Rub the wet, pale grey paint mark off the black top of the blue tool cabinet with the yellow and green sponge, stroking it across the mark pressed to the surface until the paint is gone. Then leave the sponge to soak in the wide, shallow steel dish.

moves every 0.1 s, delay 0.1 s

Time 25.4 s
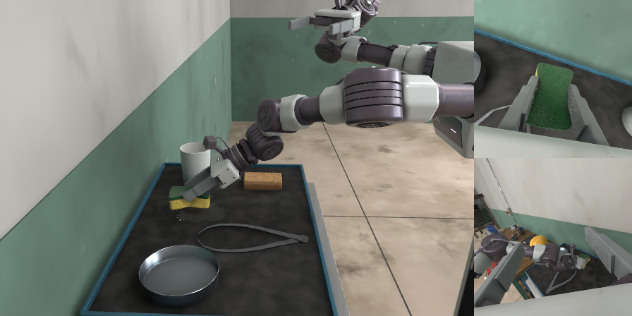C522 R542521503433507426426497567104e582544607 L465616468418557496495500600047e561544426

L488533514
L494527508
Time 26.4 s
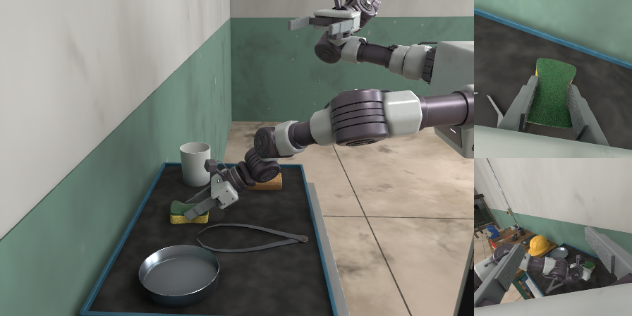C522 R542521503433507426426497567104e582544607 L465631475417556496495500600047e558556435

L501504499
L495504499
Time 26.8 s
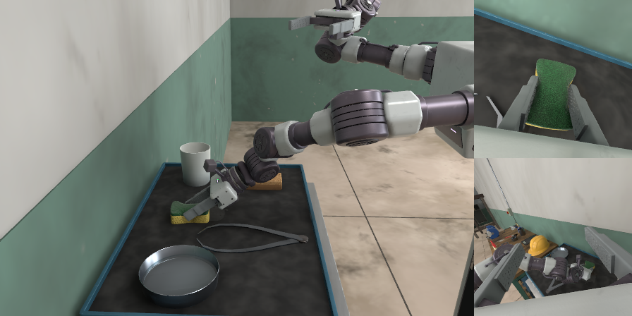C522 R543521503433507426426497567104e582544607 L464632475417556496495500600047e558556435

L475503497
L475503498
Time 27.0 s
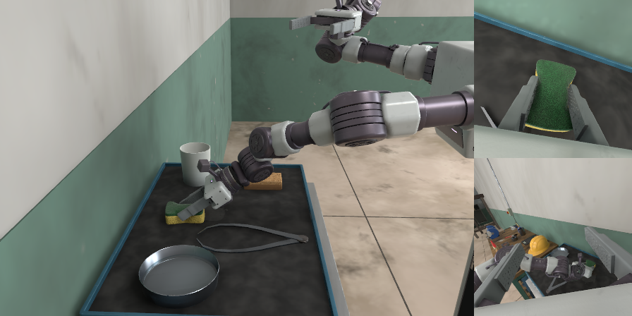C522 R543521503433507426426497567104e582544607 L460632474417556496495500600047e558558438

L480503498
L487503498
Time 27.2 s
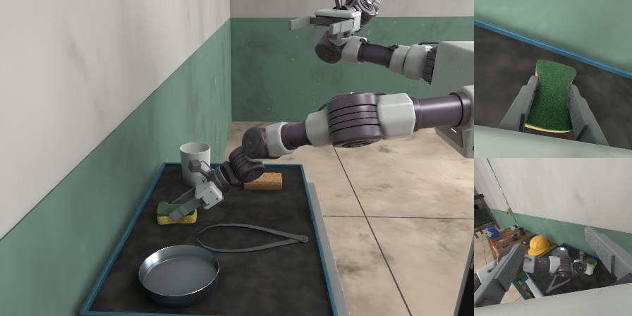C522 R543521503433507426426497567104e582544607 L455632474418556496495500600047e558560442

hold
hold
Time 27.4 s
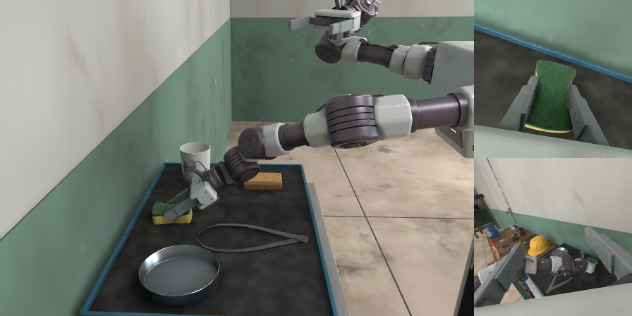C522 R543521503433507426426497567104e582544607 L452632474418556496495500600047e558561444

L504503498
L509503498
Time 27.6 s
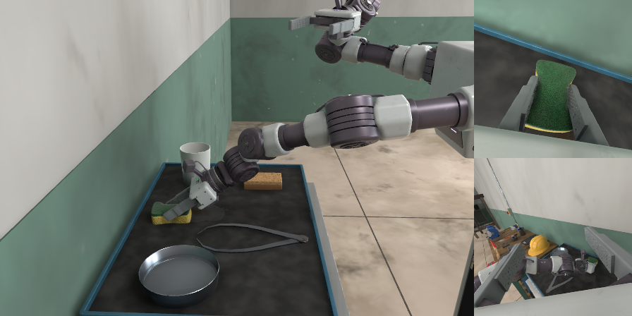C522 R543521503433507426426497567104e582544607 L452632474417556496495500600047e558561445

L517503499
L524503499
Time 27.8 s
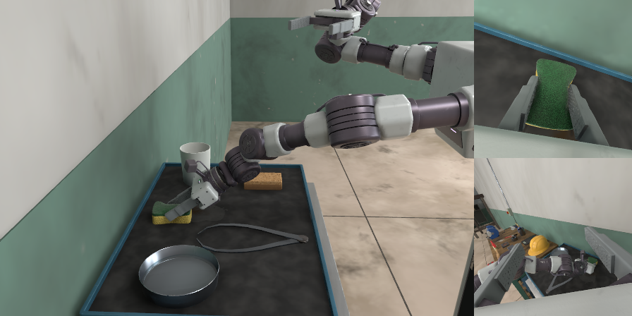C522 R543521503433507426426497567104e582544607 L454632474417556496495500600047e558561443

L530503500e501492485
L530503500e501493487
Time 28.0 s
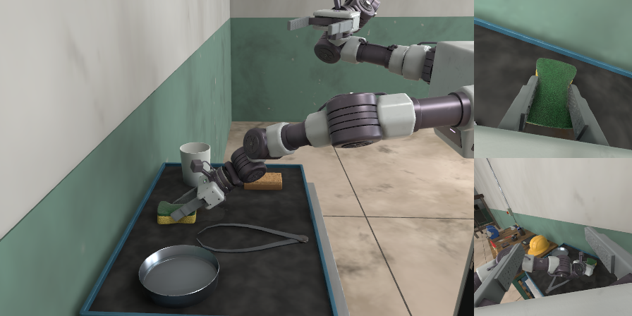C522 R542521503433507426426497567104e582544607 L458632474417556496495500600047e558559440

L525503500e501496491
L517503500e501499496
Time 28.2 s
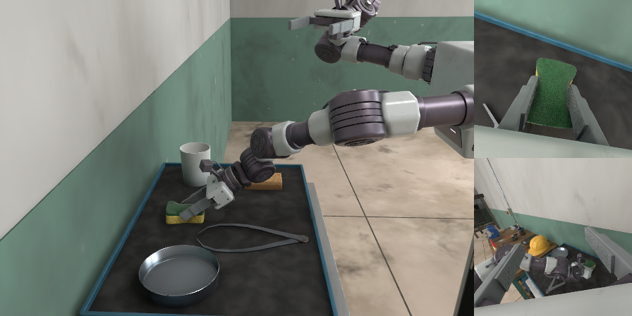C522 R543521503433507426426497567104e582544607 L463631474417556496495500600047e558557436

L510504500
hold
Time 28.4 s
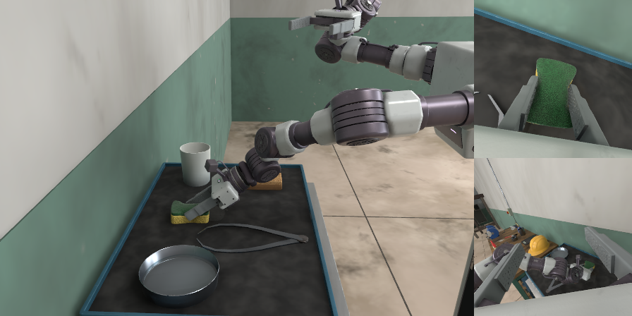C522 R543521503433507426426497567104e582544607 L466631475417556496495500600047e558556435

L500504499
L495503498
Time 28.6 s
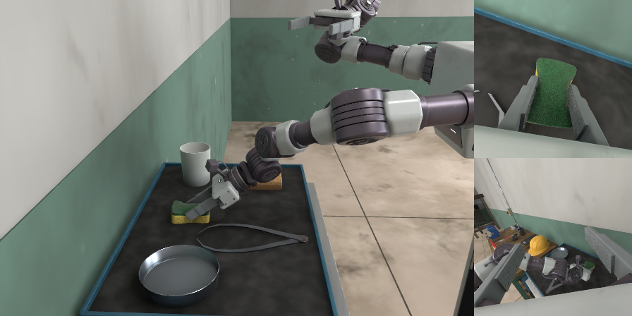C522 R543521503433507426426497567104e582544607 L466632475417556496495500600047e558556435

L488503498
L480503498
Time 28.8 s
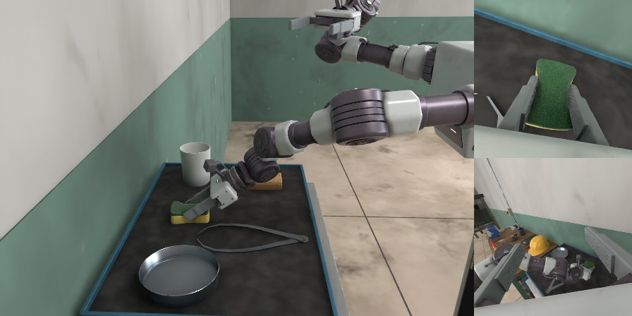C522 R543521503433507426426497567104e582544607 L464632475417556496495500600047e558556435

L474503498
L474503497
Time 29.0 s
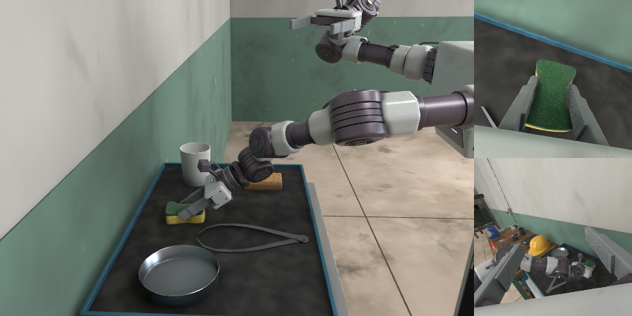C522 R543521503433507426426497567104e582544607 L460632474417556496495500600047e558557438

L480503498
L487503498
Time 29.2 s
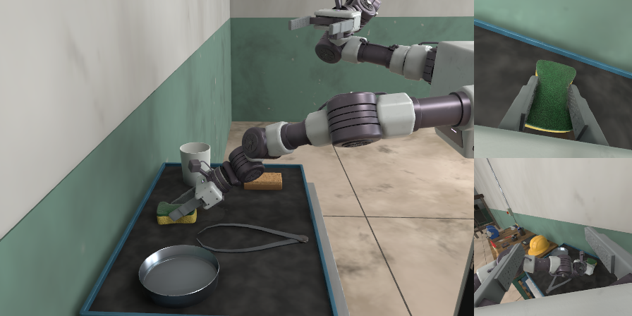C522 R543521503433507426426497567104e582544607 L454632474418556496495500600047e558559442

hold
hold
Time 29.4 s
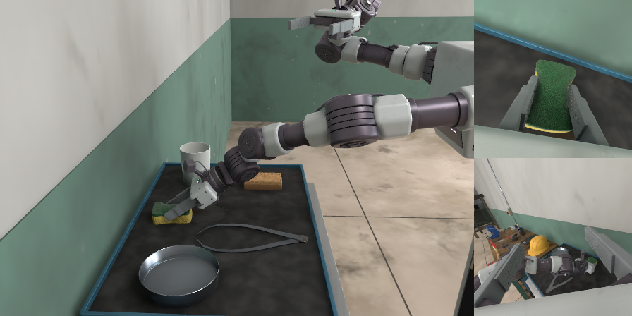C522 R543521503433507426426497567104e582544607 L452632474418556496495500600047e558561444

L504503498
L509503498
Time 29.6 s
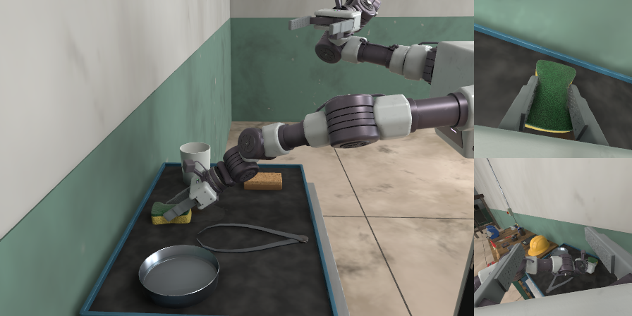C522 R543521503433507426426497567104e582544607 L452632474417556496495500600047e558561445

L517503499
L523502499
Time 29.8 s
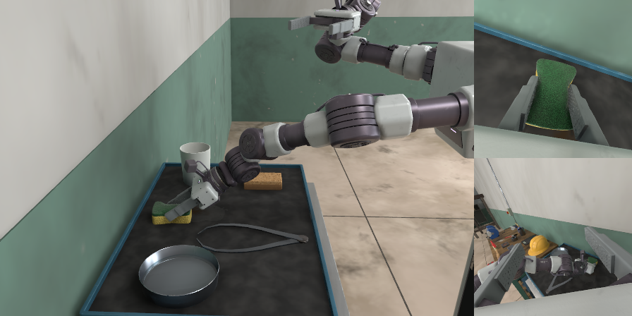C522 R543521503433507426426497567104e582544607 L454632474417556496495500600047e558561444

L520496499
L512488498
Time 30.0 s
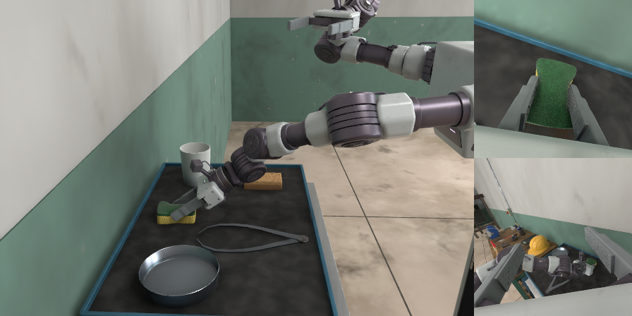C522 R542521503433507426426497567104e582544607 L458631474417556496495500600047e558559440

L505476497
L502465494
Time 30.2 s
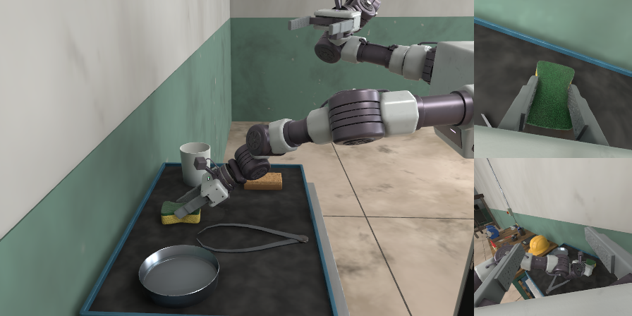C522 R543521503433507426426497567104e582544607 L459629474418556496496500600047e558557438

L503458488e502472488
L504457480
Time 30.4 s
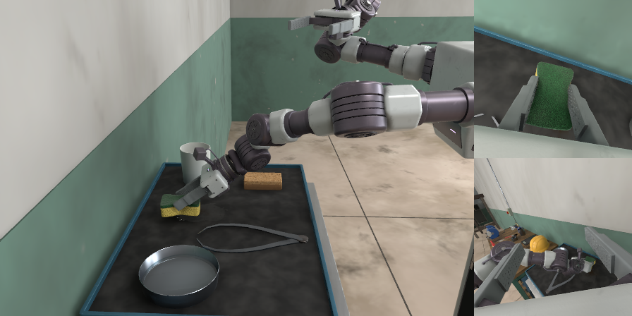C522 R542521503433507426426497567104e582544607 L459621473418557496496500600047e558552435

L505464473
L505473470
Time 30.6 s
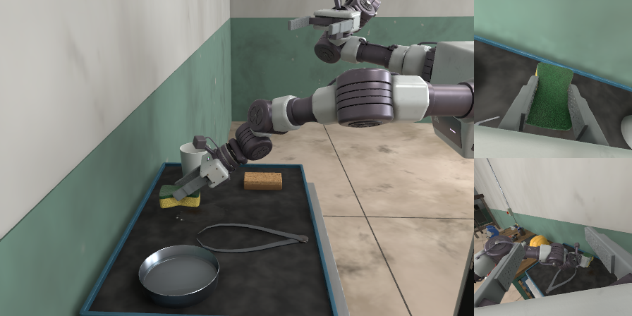C522 R543521503433507426426497567104e582544607 L460613468418557496495500600047e559546432

L504483475
L503489482
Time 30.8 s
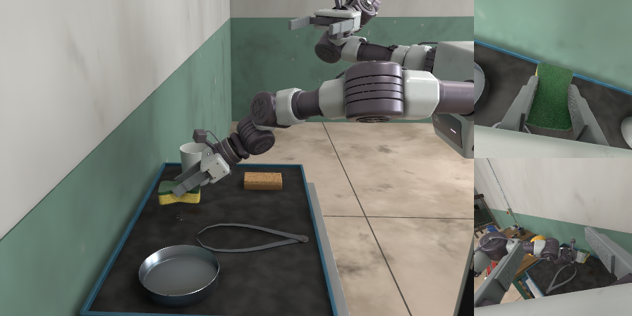C522 R543521503433507426426497567104e582544607 L461608462418557496495500600047e561542426

L502494491
hold
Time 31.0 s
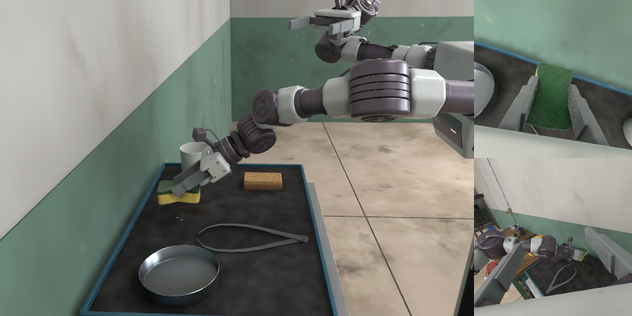C522 R543521503433507426426497567104e582544607 L461607459418557496495500600047e562540423

hold
hold
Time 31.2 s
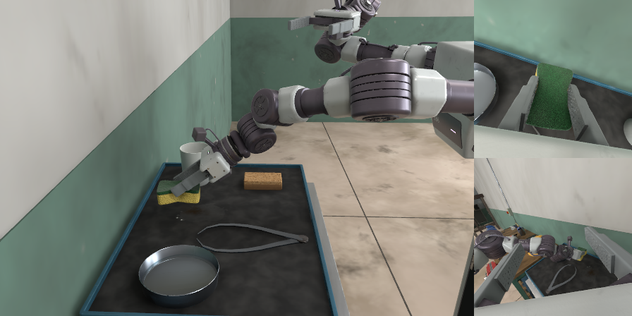C522 R542521503433507426426497567104e582544607 L461607459418557496496500600047e562540422

hold
L503500492500499500500
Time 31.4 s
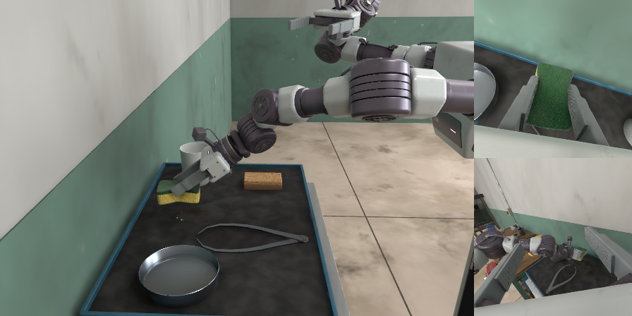C522 R542521503433507426426497567104e582544607 L461606459418557496495500600047e562540422

L504502483
L505504471500499500500
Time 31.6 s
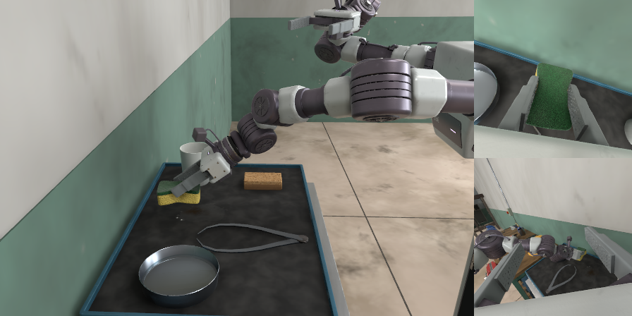C522 R542521503433507426426497567104e582544607 L461607458418557495495501600047e563540421

L506505463500498500500
L507507455e510504474
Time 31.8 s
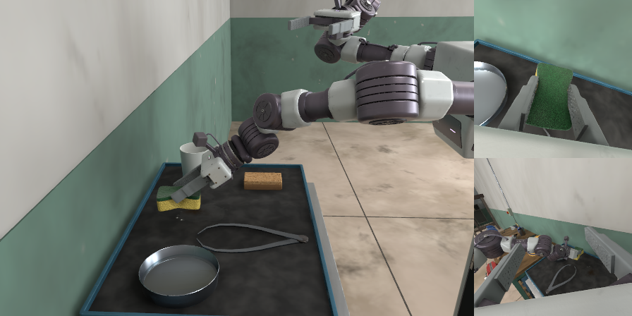C522 R543521503433507426426497567104e582544607 L462608451418557495494501600047e564540417

L507507451501498500500e511503473
L508508447500498500500
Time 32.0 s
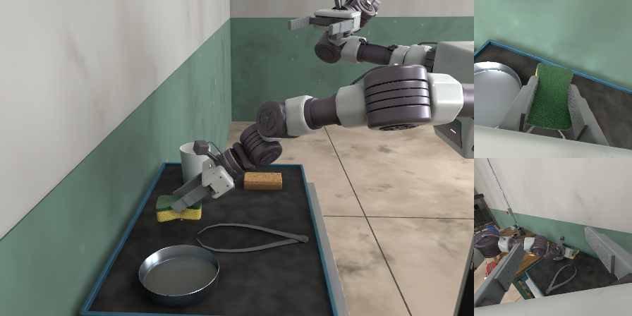C522 R543521503433507426426497567104e582544607 L463610442418557494493501600047e566541412

L508507447500497500500
L508510449500497500500e517515471
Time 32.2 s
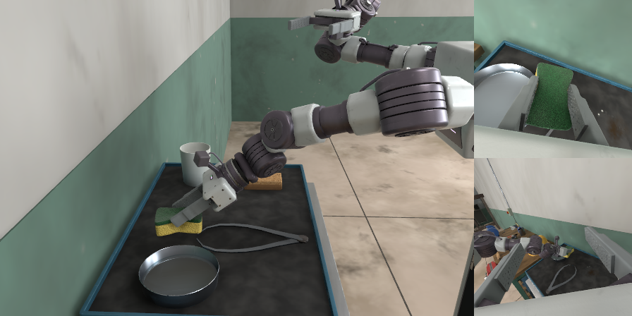C522 R543521503433507426426497567104e582544607 L465611432418557492491500600047e569541405

L508513451e515519473
L507520461500498501500
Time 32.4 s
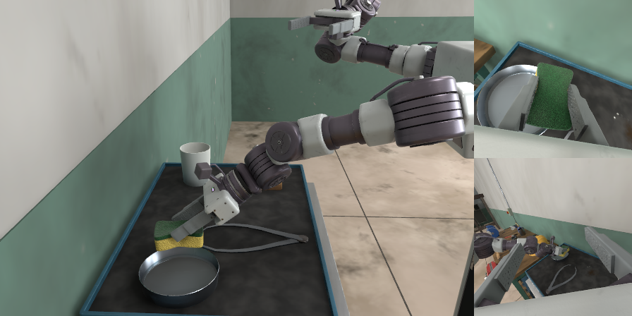C522 R543521503433507426426497567104e582544607 L466613421418557491489500599047e573543399

L504525475
L503526489
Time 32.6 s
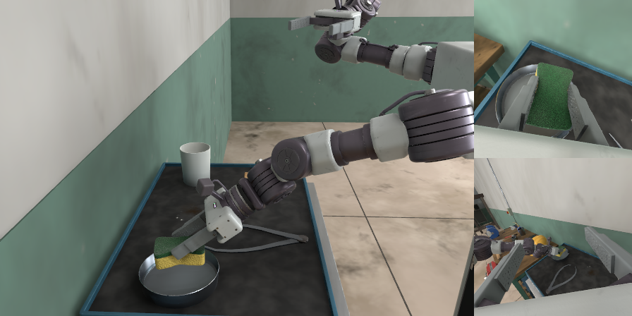C522 R543521502433507426426497567104e582544607 L467618414418557490488500599047e576547394

L502521497
L501516501
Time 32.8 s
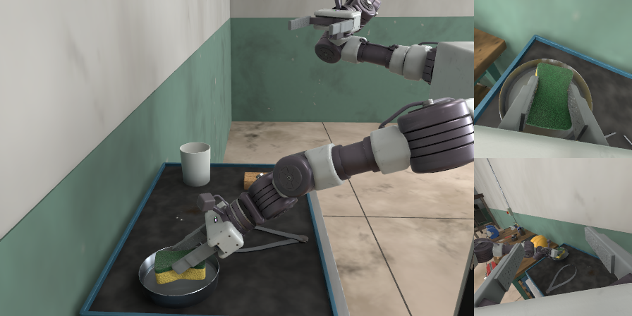C522 R542521502433507426426497567104e582544607 L467623412418557490488500599047e576550393

L502513501
L502508500
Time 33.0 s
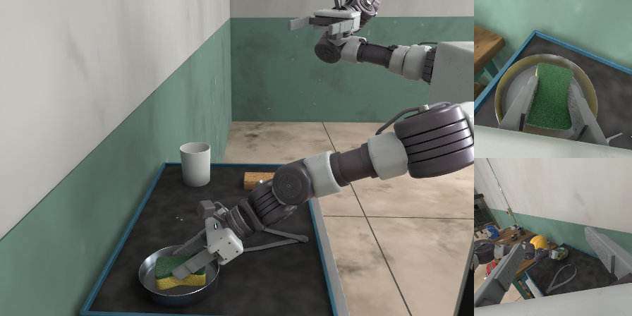C522 R542521503433507426426497567104e582544607 L467627412418557490488500599047e576552394

L502502500500500500500
hold
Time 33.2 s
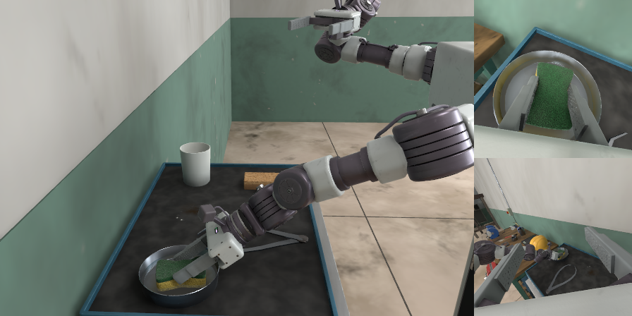C522 R543521503433507426426497567104e582544607 L467628412418556490488500599047e575554394

hold
hold
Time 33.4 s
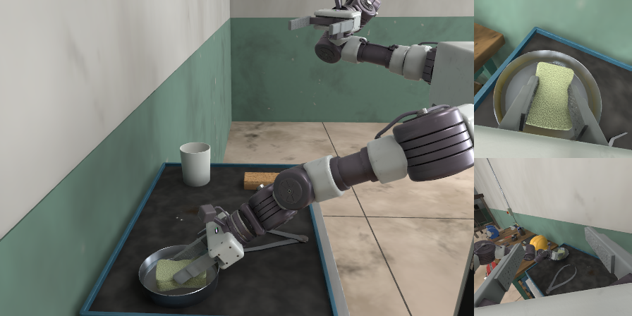C522 R543521502433507426426497567104e582544607 L467628412418557490488500599047e575554394

hold
hold
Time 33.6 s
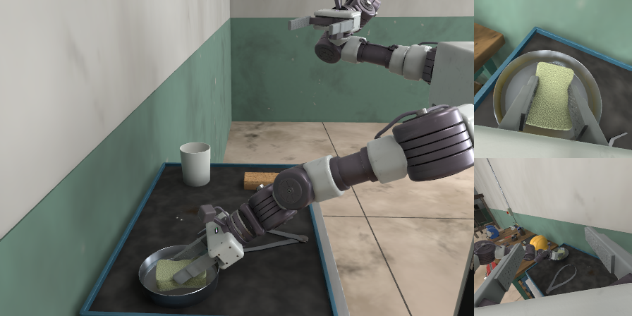C522 R543521503433507426426497567104e582544607 L467628412418557490488500599047e575554394

L501498501
hold
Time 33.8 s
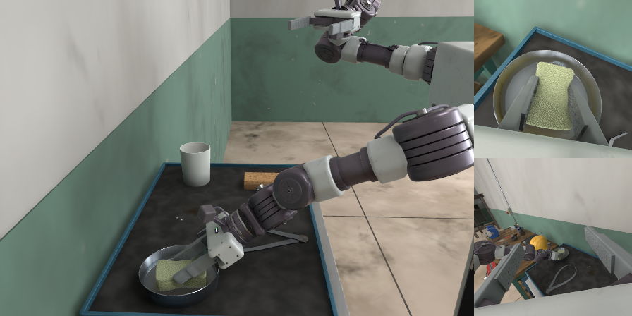C522 R543521503433507426426497567104e582544607 L467628412418557490488500599047e575554394

hold
L501499501
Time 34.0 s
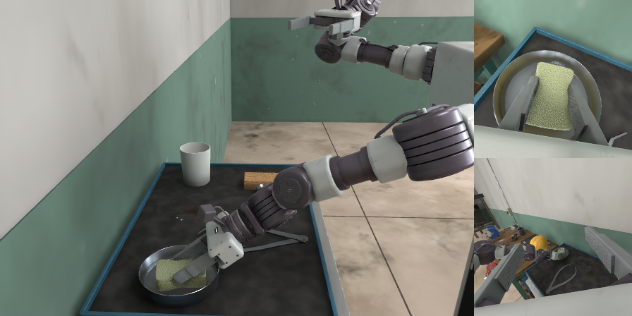C522 R543521503433507426426497567104e582544607 L467628412418557490488500599047e575554394

hold
L501499501
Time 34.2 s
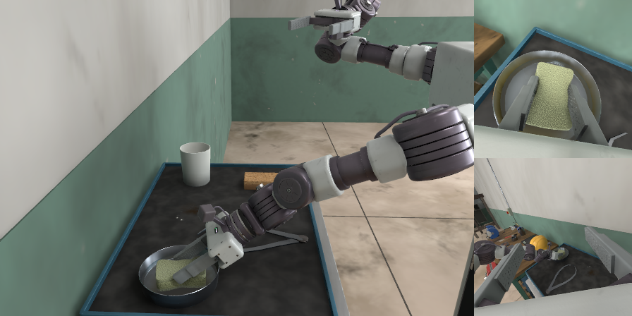C522 R543521503433507426426497567104e582544607 L467628412418557490488500599047e575554394

L501499501500500500528
hold
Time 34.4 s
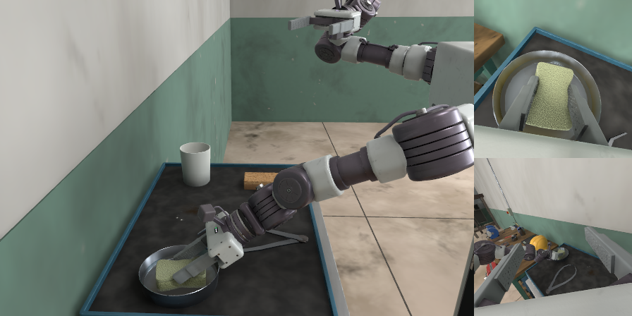C522 R543521503433507426426497567104e582544607 L467628412418557490488500599047e575554394

hold
hold
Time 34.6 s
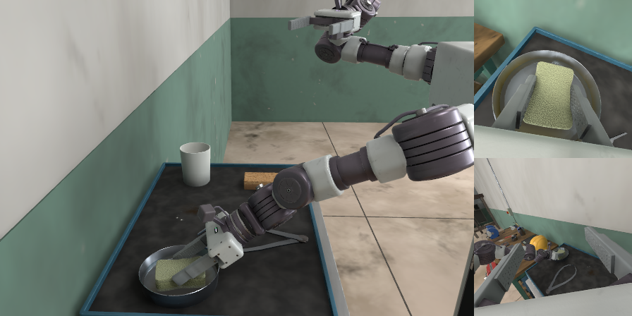C522 R543521503433507426426497567104e582544607 L467628412418557490488500599057e575554394

hold
hold
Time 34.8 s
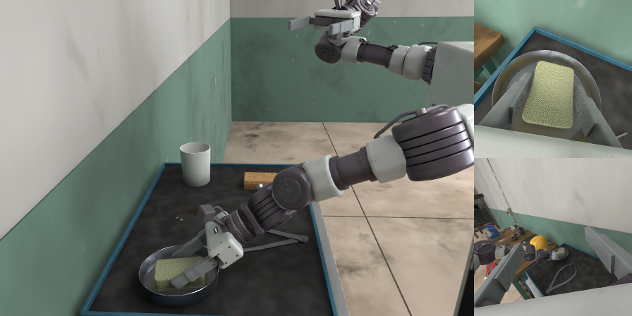C522 R542521503433507426426497567104e582544607 L467628412418557490488500599073e575554394

hold
hold
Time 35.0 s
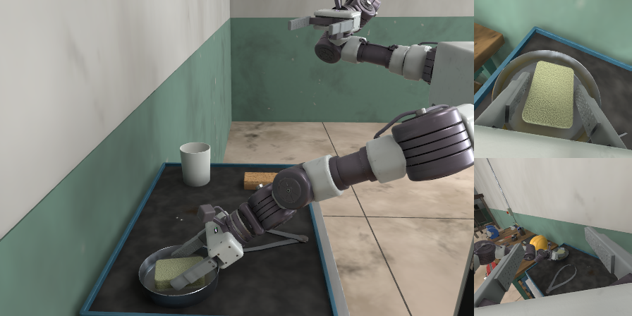C522 R543521503433507426426497567104e582544607 L467628412418557490488500599075e575554394

L502494501
L503487501
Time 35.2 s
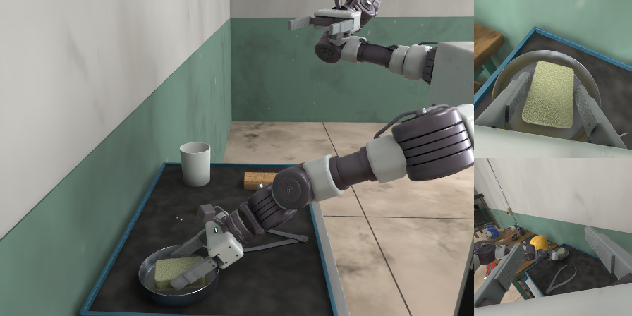C522 R543521503433507426426497567104e582544607 L467628412418557490488500599075e575554394

L506477501500500501500
L510468501
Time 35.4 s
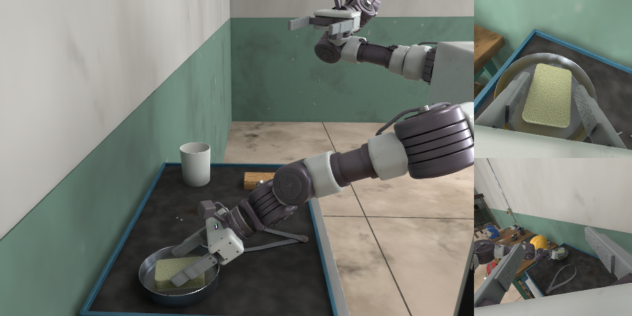C522 R542521503433507426426497567104e582544607 L467625412418557490488500599075e576553394

L517461502500500501529e511478488
L524458503500500501500e515476485
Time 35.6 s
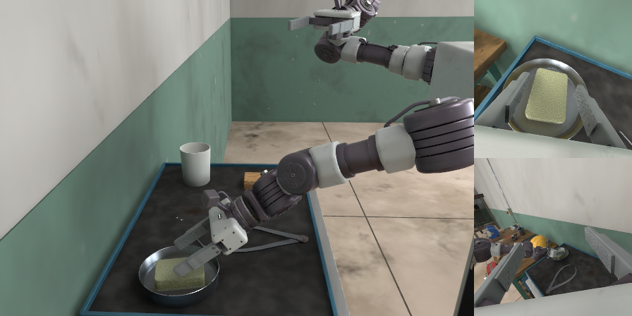C522 R542521502433507426426497567104e582544607 L469619412418556490488500599075e578550391

L529462504499500502500e518478484
L529467504
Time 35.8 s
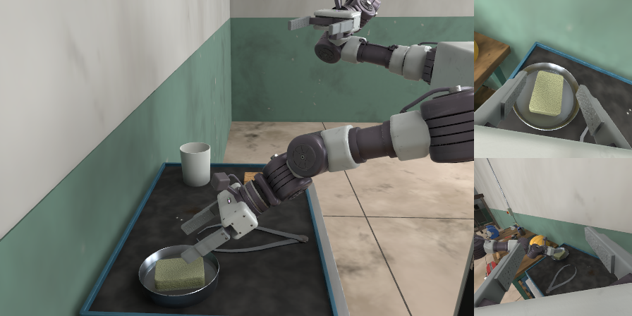C522 R543521502433507426426497567104e582544607 L475610413417555490488500599088e581544388

L526475504
L519481503500500500500
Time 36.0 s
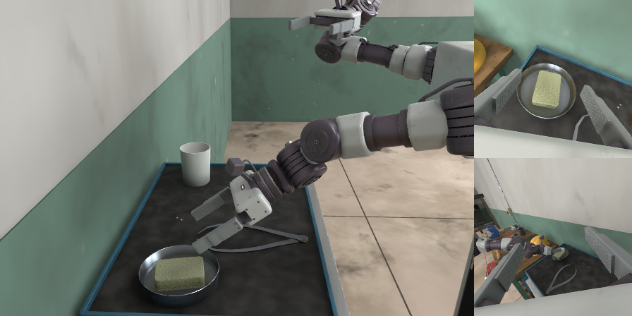C522 R543521502433507426426497567104e582544607 L480604414417554490488500599104e585540384

L512489502
hold
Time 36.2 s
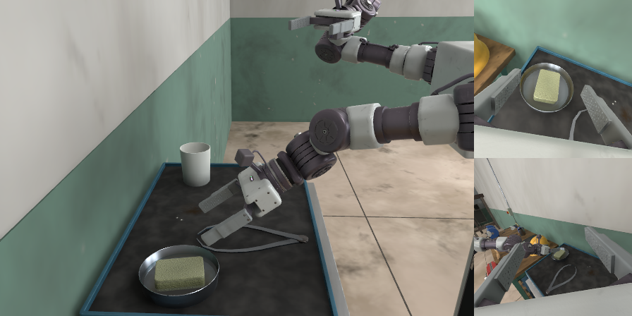C522 R543521502433507426426497567104e582544607 L484601414416554490488500599104e588539382

L502498501
hold
